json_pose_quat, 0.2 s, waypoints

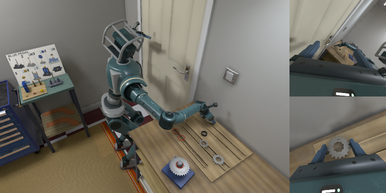R 573 -402 47, 60 1 -80, 7 -100 4, 73. L 286 310 409, 60 -80 -7, -71 -57 42, 110. Base. Camera -132 -1156 1063, 20 73 -66, 96 -27 -1
{"right": {"position": [0.573, -0.402, 0.047], "rotation": [0.007, 0.948, 0.041, 0.315], "gripper": 0.073}, "left": {"position": [0.286, 0.310, 0.409], "rotation": [0.430, 0.709, -0.179, 0.530], "gripper": 0.110}, "base": [0.000, 0.000, 0.000]}

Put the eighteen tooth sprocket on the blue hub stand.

{"right": {"position": [0.548, -0.423, 0.069], "rotation": [0.023, 0.947, 0.006, 0.321], "gripper": 0.067}}
